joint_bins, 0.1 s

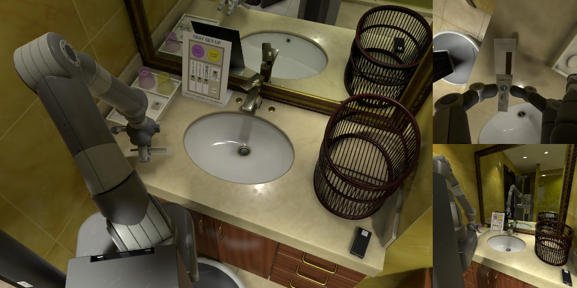R joints -30 40 -27 123 38 29 -34, 505 43 90, 4 1 -100, 99 -11 3, 22, tips 0 -25 158, 30 122 159, 0 20 160, -30 120 161. Torso joints 866. Base. Camera -277 -169 1184, 57 -3 -82, -12 -99 -5

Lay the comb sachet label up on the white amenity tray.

138 129 128 118 117 139 114 33 128 128 128 128 128 128 128 128 128 128 128 128 128 128 128 128
